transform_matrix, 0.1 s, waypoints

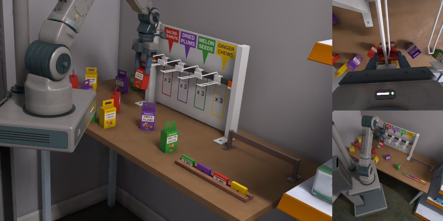R 314 453 203, -5 -5 -100, 72 -69 -1, 53. Base. Camera 458 -1290 707, -2 93 -36, 100 5 8
matrix: 0.690 0.722 -0.052 0.314 0.721 -0.692 -0.047 0.453 -0.070 -0.006 -0.998 0.203; gripper: 0.053
base: 0.000 0.000 0.000

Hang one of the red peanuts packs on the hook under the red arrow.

matrix: 0.689 0.723 -0.056 0.331 0.721 -0.691 -0.050 0.471 -0.075 -0.006 -0.997 0.198; gripper: 0.052
base: 0.001 0.000 0.000
